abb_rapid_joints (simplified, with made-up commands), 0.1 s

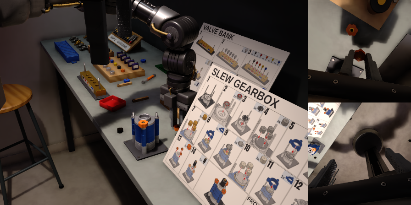R joints 141 6 -97 110 -68 47 -145, 367 -19 444, 0 0 -100, -25 -97 0, 110. L joints 88 48 -111 89 -67 -1 -11, 526 401 50, 0 0 -100, 61 -79 0, 25. Torso joints 783. Camera 385 -447 567, 7 89 -46, 100 -9 -1
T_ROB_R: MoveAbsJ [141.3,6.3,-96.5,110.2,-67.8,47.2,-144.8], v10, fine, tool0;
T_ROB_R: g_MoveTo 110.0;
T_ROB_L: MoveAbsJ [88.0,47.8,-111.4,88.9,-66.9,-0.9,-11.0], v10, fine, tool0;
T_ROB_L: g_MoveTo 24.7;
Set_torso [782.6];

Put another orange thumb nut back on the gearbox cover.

T_ROB_R: MoveAbsJ [141.2,6.3,-96.6,110.4,-67.6,47.1,-144.7], v10, fine, tool0;
T_ROB_L: MoveAbsJ [92.8,49.1,-109.8,92.6,-72.0,0.9,18.9], v300, fine, tool0;
T_ROB_L: g_MoveTo 0.4;
Set_torso [783.6];
